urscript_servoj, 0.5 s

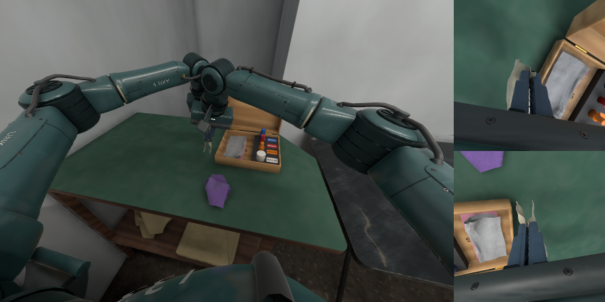R joints 94 -9 -79 64 81 -83 59, 504 167 127, 22 26 -94, -26 95 20, 2. L joints 99 34 -91 74 -95 82 57, 620 201 124, 32 -1 -95, 25 -96 10, 4. Torso joints 266. Base. Head 13 39. Camera 113 19 405, 76 17 -63, 22 -98 0
servoj([1.6432, -0.1561, -1.3838, 1.1091, 1.4210, -1.4439, 1.0284]) # right
rq_move(251) # right
servoj([1.7354, 0.5856, -1.5831, 1.2953, -1.6634, 1.4274, 0.9923]) # left
rq_move(245) # left
set_torso([0.266])
set_base([0.000, 0.000, 0.0000])
set_head([0.2197, 0.6805])

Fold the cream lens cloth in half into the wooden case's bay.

servoj([1.6435, -0.1822, -1.3899, 1.0355, 1.3788, -1.4231, 1.1341]) # right
rq_move(248) # right
servoj([1.7114, 0.5143, -1.5635, 1.1720, -1.6548, 1.3667, 0.7977]) # left
rq_move(247) # left
set_base([0.000, 0.000, 0.0003])
set_head([0.2223, 0.6805])
